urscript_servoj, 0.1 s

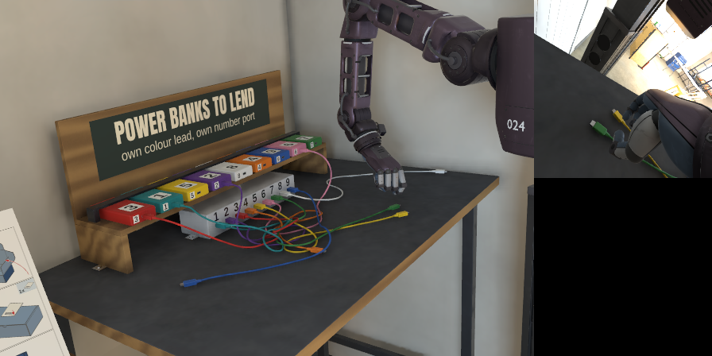R joints 1 117 -86 114 -5 40 6, 73 -395 881, 0 1 -100, -3 100 1, 11, tips 14 23 90, 15 56 91, 5 37 63, -8 33 56, -18 33 50. Torso joints 691. Base. Camera 936 563 1322, -47 -83 -29, -85 51 -9
servoj([0.0113, 2.0439, -1.5066, 1.9960, -0.0884, 0.7011, 0.1089])
rq_move(221)
set_thumb([0.014, 0.023, 0.090])
set_index([0.015, 0.056, 0.091])
set_middle([0.005, 0.037, 0.063])
set_ring([-0.008, 0.033, 0.056])
set_little([-0.018, 0.033, 0.050])
set_torso([0.691])
set_base([0.000, 0.000, 0.0000])

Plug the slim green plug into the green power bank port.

servoj([0.0255, 1.9811, -1.5467, 1.9583, -0.0844, 0.6687, 0.0675])
rq_move(220)
set_thumb([0.014, 0.023, 0.091])
set_index([0.014, 0.056, 0.091])
set_ring([-0.008, 0.034, 0.056])
set_base([0.000, 0.000, -0.0001])
